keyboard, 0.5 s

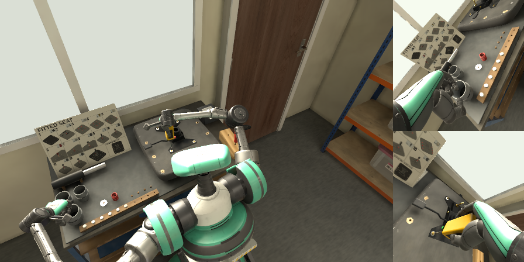R -135 905 903, 15 99 9, -35 -3 93, 36, tips 15 21 124, 21 71 126, 4 72 125, -12 72 121, -28 86 110. L -534 1007 476, -1 100 0, 3 0 -100, 10, tips 17 -29 106, 18 -65 107, 6 -43 74, -10 -40 66, -21 -39 59. Base. Camera 1914, 1 71 71, 100 -2 0

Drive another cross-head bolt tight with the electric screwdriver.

R> f5 x15
